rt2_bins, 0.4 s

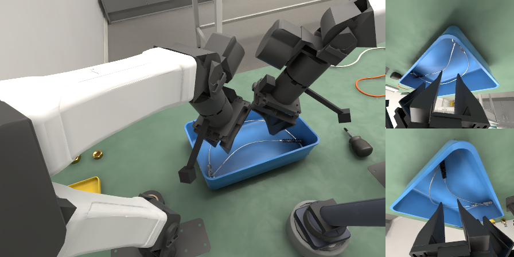R 226 -24 73, 19 38 -90, -90 43 -1, 33. L 202 118 83, 21 -37 -91, 80 60 -6, 33. Camera -92 219 500, 66 -10 -74, -25 -96 -10

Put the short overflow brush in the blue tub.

0 144 106 163 120 134 100 117 152 163 159 138 131 160 117
